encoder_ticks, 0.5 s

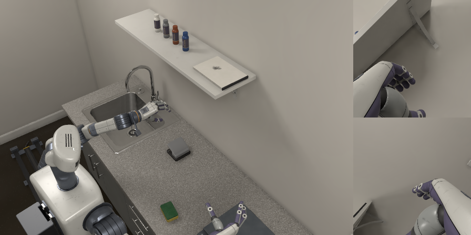R joints -6 44 65 124 -89 62 -101, 405 -466 541, 65 75 11, 76 -66 -2, 96, tips 15 -12 123, 21 106 124, 4 106 125, -13 107 122, -28 104 102. L joints 53 42 -41 120 13 -59 44, 641 151 425, 75 -11 -66, -63 21 -75, 52, tips 15 -13 124, 21 -80 125, 4 -80 125, -13 -80 122, -27 -83 110. Torso joints 870. Base. Camera -139 -885 1572, 47 57 -67, 74 -67 -4
1981,2548,2790,3458,1032,2754,898,96,15,-12,123,21,106,124,4,106,125,-13,107,122,-28,104,102,2648,2527,1586,3414,2197,1378,2549,52,15,-13,124,21,-80,125,4,-80,125,-13,-80,122,-27,-83,110,870,0,0,2048

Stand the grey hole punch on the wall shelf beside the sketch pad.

1981,2549,2790,3458,1031,2753,898,96,15,-12,123,21,106,124,4,106,125,-13,107,122,-28,104,102,2486,2547,1573,3344,2041,1510,2610,52,15,-13,124,21,-81,125,4,-80,125,-13,-80,122,-27,-83,109,870,0,0,2048
